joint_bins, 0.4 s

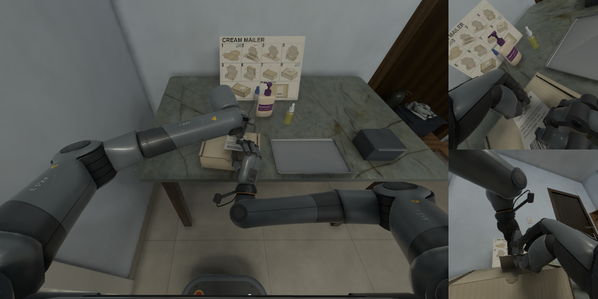R joints 44 41 -88 115 118 99 -40, 534 -47 857, 94 28 -20, 32 -51 80, 21, tips 18 27 124, 25 64 125, 6 64 124, -14 64 120. L joints 61 29 -64 90 46 -65 46, 618 -58 834, -9 0 -100, -89 45 8, 0, tips 14 -41 121, 24 -47 123, 6 -48 122, -13 -51 121. Torso joints 581. Base. Head 0 50. Camera 124 0 1332, 65 0 -76, 0 -100 0

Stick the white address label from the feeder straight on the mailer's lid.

127 128 127 129 127 129 127 50 127 130 128 128 128 128 128 128 128 128 128 129 128 128 128 128 128 128 128 0 129 123 125 128 132 126 128 130 126 128 128 128 128 128 128 128 128 128
